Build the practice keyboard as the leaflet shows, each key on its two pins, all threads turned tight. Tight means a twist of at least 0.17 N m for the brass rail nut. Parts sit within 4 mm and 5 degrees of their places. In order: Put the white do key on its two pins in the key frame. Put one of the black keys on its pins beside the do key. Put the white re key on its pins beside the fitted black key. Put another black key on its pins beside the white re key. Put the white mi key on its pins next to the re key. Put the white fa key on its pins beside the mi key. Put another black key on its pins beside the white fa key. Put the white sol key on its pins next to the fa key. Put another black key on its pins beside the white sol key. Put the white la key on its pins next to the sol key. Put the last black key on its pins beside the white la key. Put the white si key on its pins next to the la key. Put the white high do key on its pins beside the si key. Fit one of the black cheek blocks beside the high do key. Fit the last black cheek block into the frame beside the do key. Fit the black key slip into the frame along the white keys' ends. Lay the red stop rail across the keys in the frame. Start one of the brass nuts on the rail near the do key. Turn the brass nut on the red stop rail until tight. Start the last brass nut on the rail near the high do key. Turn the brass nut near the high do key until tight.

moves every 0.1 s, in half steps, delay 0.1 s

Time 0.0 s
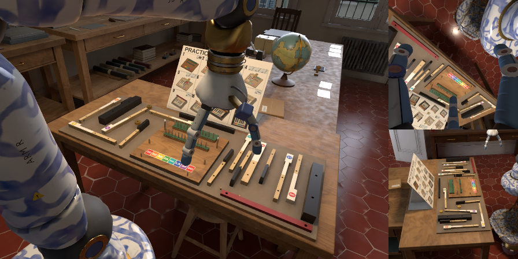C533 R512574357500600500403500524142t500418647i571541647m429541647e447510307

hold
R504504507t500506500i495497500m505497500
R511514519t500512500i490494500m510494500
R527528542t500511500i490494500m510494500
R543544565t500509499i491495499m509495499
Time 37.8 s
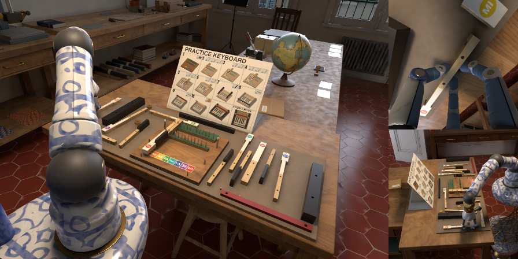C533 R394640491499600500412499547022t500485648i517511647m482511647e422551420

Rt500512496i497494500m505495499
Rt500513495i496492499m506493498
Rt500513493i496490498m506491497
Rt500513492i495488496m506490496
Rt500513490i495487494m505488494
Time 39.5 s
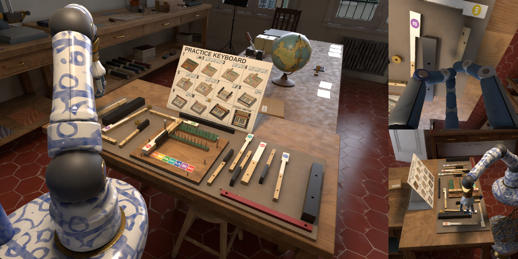C533 R407618487500600501440499580004t500497641i514502644m487502643e428536410

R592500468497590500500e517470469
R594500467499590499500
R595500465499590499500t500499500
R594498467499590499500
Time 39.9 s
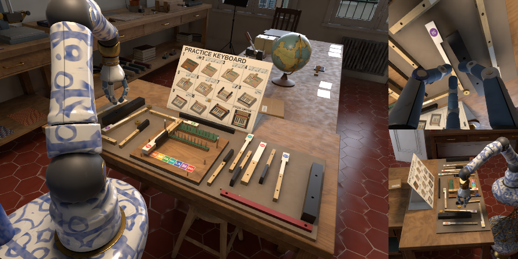C533 R428619479500600501505499600016t500489646i516509646m483509647e432528402

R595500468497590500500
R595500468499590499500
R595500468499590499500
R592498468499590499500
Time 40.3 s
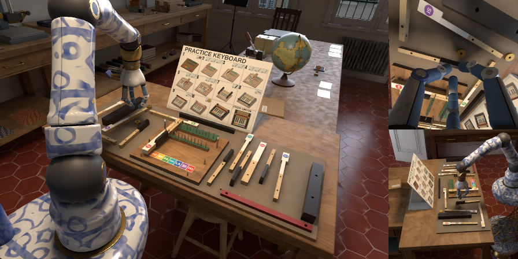C533 R448619472500600501566500575017t500488646i516509646m483509647e436524398

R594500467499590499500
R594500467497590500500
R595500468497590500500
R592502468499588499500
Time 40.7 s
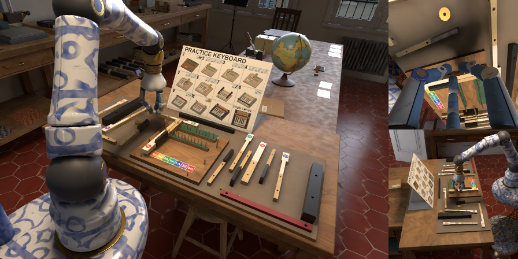C533 R468618465500600500598500517017t500488646i516509646m483509647e440523396

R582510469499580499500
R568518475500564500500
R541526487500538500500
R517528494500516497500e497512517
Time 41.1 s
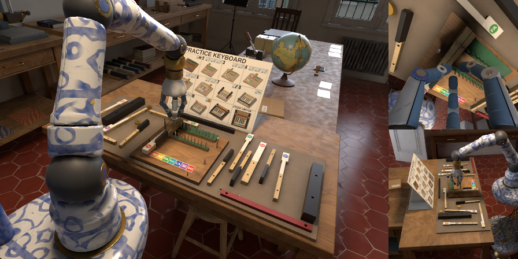C533 R486620459499600500592501460017t500488646i516509646m483509647e444524398

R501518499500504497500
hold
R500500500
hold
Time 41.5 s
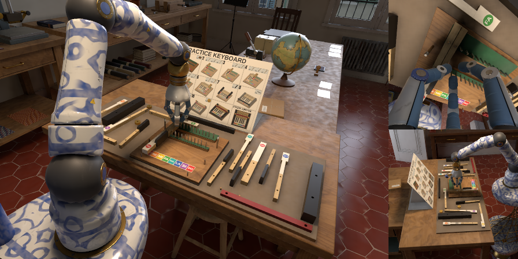C533 R488624458500600499588500453017t500488646i516509646m483509647e443526400

Rt500493500m501500500
R496490501t500489500i503502500m497502500
R483480506
R448482518i503502500
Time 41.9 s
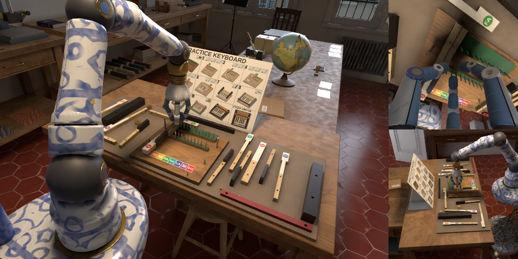C533 R487623458500600500588500453024t500480646i518510646m483510647e443526400

R412492531500502500500
R389498539500504500500
R380500540
R378500542500502500500
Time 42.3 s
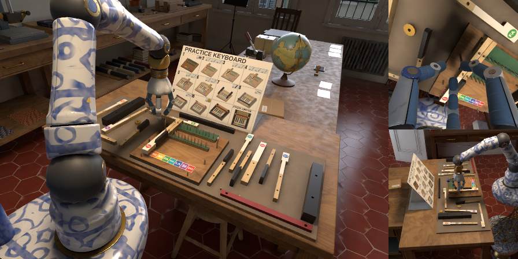C533 R468621465500600500588500452029t500477646i520511646m480511647e436525399

R377500543500504500500
R375500542
R375500542501502501500
R377500543501502501500
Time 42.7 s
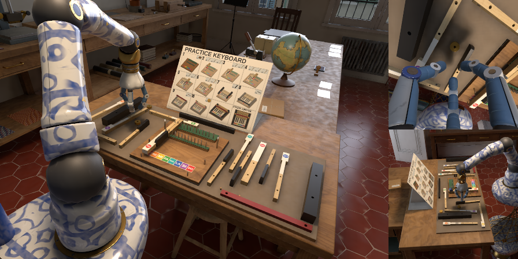C533 R441621474501600500587499450029t500477646i520512646m480511647e426528400

R378500542501504501500
R378500542e448542524
R381502542501502501500
R402520535501502501500
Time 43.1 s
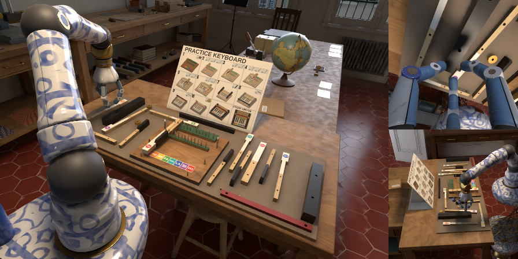C533 R415621484501600500586499448029t500477646i520512646m480511647e415536405

R431538524
R465544513
R489540506
R501522501
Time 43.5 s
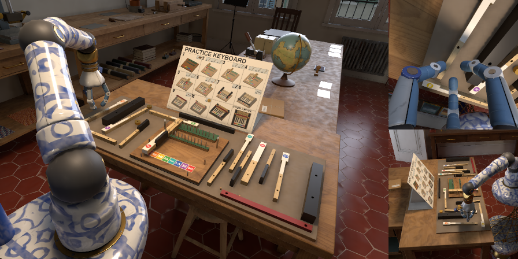C533 R402629488500600500585500448029t500477646i520512646m480511647e408545410

hold
hold
hold
R501510499
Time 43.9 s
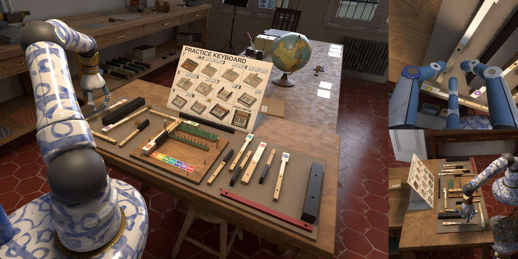C533 R402631488500600500585500448029t500477646i520512646m480511647e408545410

R500520497
R499530499497500500500
R499534499
R500532500
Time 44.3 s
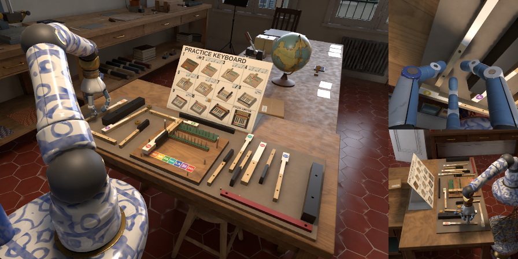C533 R402636488500600499585500448029t500477646i520512646m480511647e408547411

R501524499
R500512500
hold
hold
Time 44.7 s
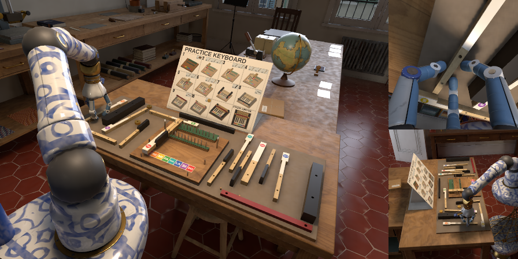C533 R402640488500600499585500448029t500477646i520512646m480511647e407549412

hold
Rt500511500i497498500m503498500
hold
Rt500509500
Rt500508499i498499500m502498499
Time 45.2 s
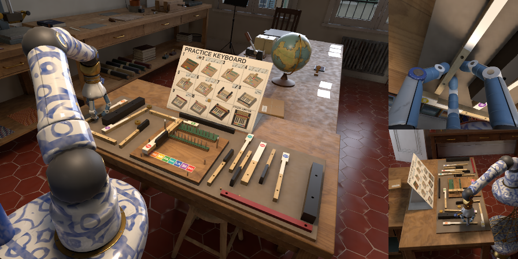C533 R402640488500600499585500448022t500485647i518511647m482511647e407549412

Rt500510498i497498500m503497499
Rt500512497i496496499m504495498
Rt500513496i496494499m505493498
Rt500513493i495492497m506491497
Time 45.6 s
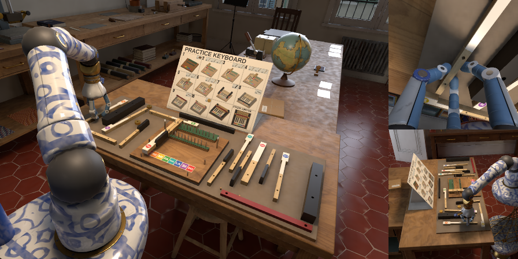C533 R402640488500600499585500448020t500488649i517512648m483512647e407549412

Rt500513491i495490496m507489496
hold
hold
hold
R500482500
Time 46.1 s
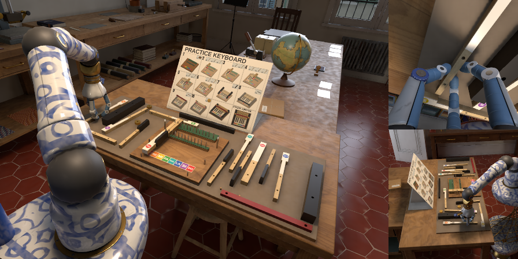C533 R402640488500600499585500448018t500487647i516511647m484511647e407549412

R500460500
R500432500
R504412499500498500500
R521416493500480500500
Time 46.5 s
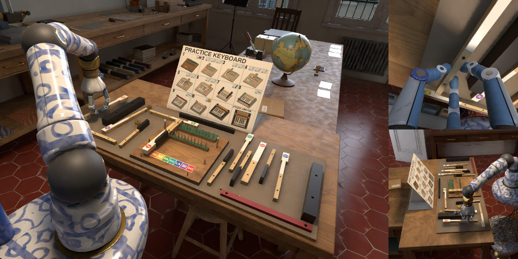C533 R402632488500600499585500448018t500487647i516511647m484511647e408546411

R540436486500456500500
R562466481500432500500
R578488474500418500500
R586498471500410500500
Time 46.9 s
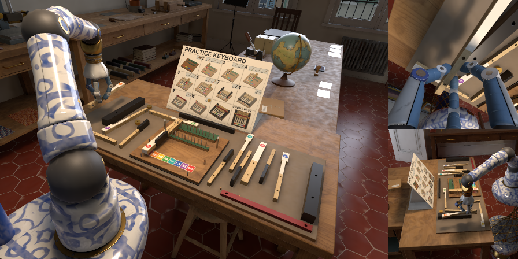C533 R410619485500600500597500475018t500487647i516511647m484511647e414537406

R585498469500408500500
R584498471501406499500
R584498471501406499500
R585500472500408500500e545478483
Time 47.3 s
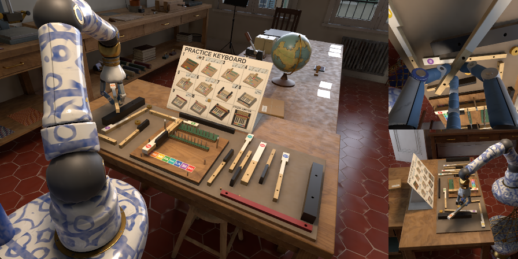C533 R428618479500600501591500541018t500487647i516511647m484511647e426529402

R585500472500408500500
R585498472500408500500
R586498471499408499500
R586498471499408499500
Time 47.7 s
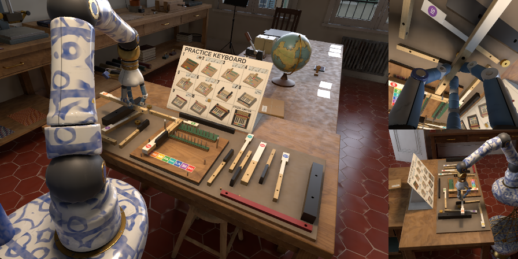C533 R446618473499600501544499590018t500487647i516511647m484511647e436524398

R584500471500406500500
R584498471500408500500
R586498471500406500500
R586500471500406500500
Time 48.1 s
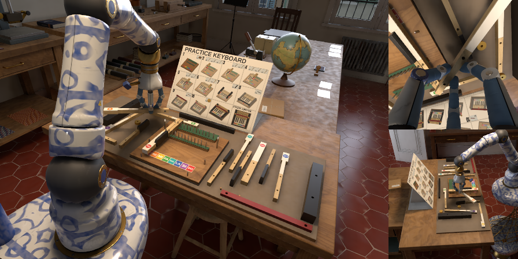C533 R464618466499600501478499597018t500487647i516511647m484511647e447522394

R584502471499408499500
R574508475499418499500
R561516479500432500500
R538524487501458499500
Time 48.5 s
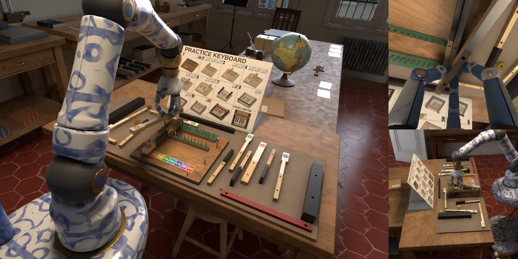C533 R482619460499600499422500563018t500487647i516511647m484511647e456522392

R516528496501482499500
R501520499
hold
hold
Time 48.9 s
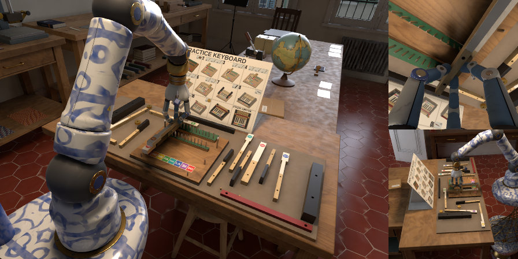C533 R487625459499600500411500546018t500487647i516511647m484511647e460523392

hold
R501506501501502501500
R503514500503502503500
R503514500504500501500
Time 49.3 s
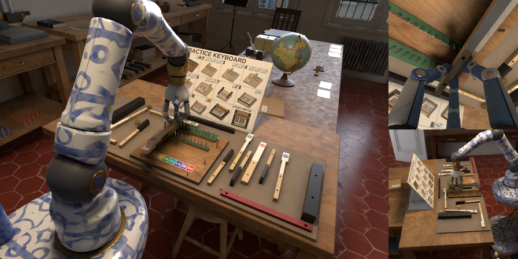C533 R487625458499600500412499547018t500487647i516511647m484511647e460523393

R500510500
R500508500
R500510500
R500514500
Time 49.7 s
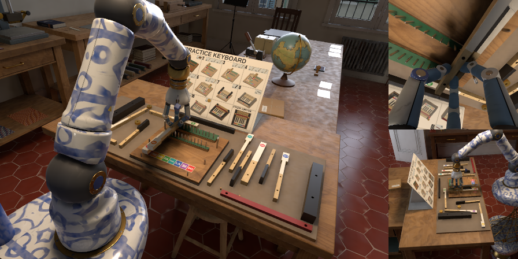C533 R487628459499600502412498547018t500487647i516511647m484511647e461523393

R499516499
R500510500
hold
R500502500t500502500i501498500m498498499
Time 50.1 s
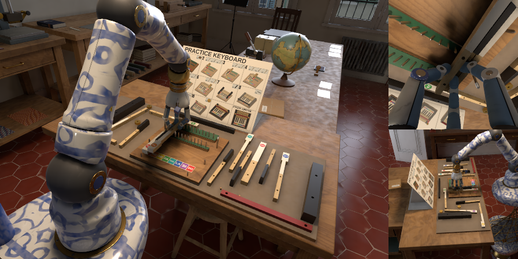C533 R487630458499600502412498547018t500487647i516511647m484511647e461524394

Rm497496499
Ri501499500m498497499
R500502500t500502499i500499500m500499500
R500504500t500501499i501500501m501500501
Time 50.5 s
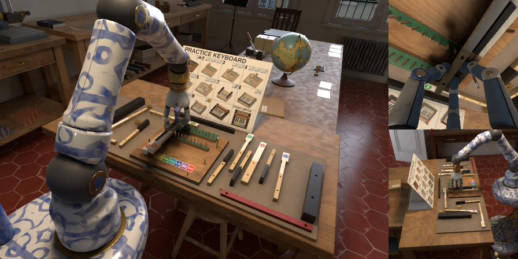C533 R487630458499600502412498547020t500485648i516511646m483511646e461524394

R500502500t500500499i502501501m500501501
Rt500499499m499501501
R500500500t500499499i503502500m498502500
R500498500t500497499i505503500m495503500
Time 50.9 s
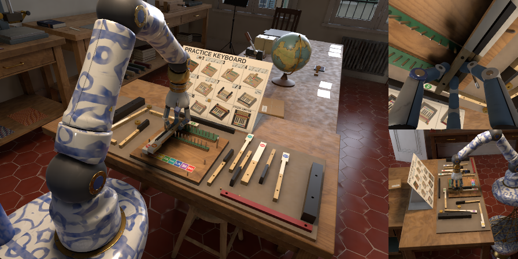C533 R487630458499600502412498547021t500484648i516511647m484511647e461524394

R500484500i506503500
R504466499t500497500m497501500
R520450486t500497500i500499500m501498500
R543446469499502501500i497497500m502497500
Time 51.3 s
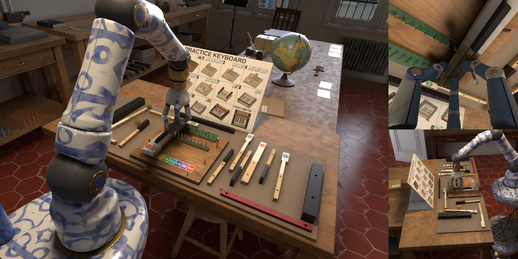C533 R488627458499600502412498547030t500481647i521514647m479514647e461523392

R572464445
R597486430499502499500t500499500e519490473
R608498421497504497500
R609500420i500499500
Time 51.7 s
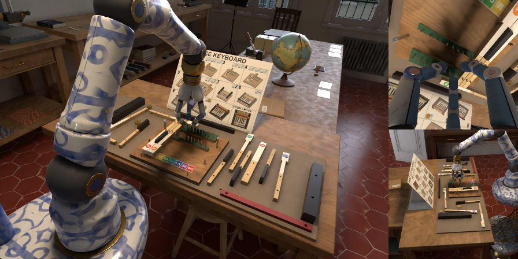C533 R502619448498600502412498548027t500479647i519512647m481511647e463520386

R611500419499502499500m500499500
R606504423499502499500
R582522438
R558542456499502499500
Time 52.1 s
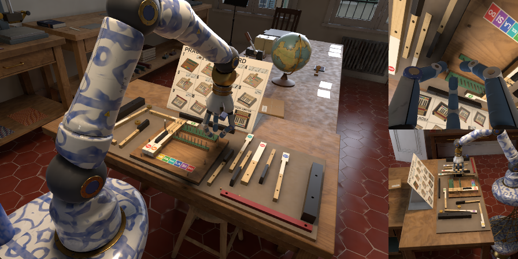C533 R525620431499600501413499550027t500479647i519511647m481511647e471521381

R530548479
R510542493
R500524500
hold
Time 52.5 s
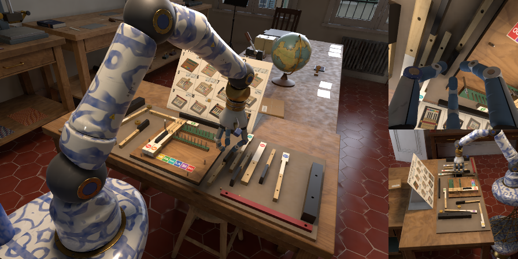C533 R533629425499600500414499550027t500479647i519511647m481510647e477524383

hold
hold
R499516501499502499500
R497532500
